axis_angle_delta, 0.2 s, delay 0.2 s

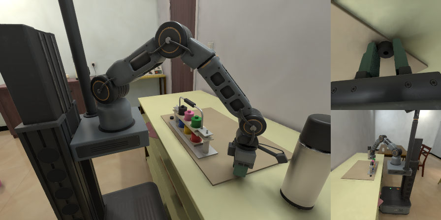R 453 -321 782, -3 2 -100, -64 -76 0, 26. Base. Camera 90 -632 1181, 28 89 -37, 95 -31 -4

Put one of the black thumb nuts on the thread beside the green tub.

position: -0.1 0.4 5.5; rotation: -0.01 0.00 -1.00 2.1; gripper: 2.0
